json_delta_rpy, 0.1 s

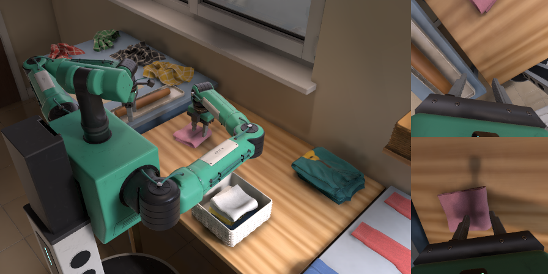R 587 160 54, -2 9 -100, 14 -99 -9, 46. L 385 354 143, 0 -1 -100, -72 -70 1, 60. Base. Camera -336 -861 1114, 54 57 -62, 73 -69 0

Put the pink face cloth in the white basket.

{}
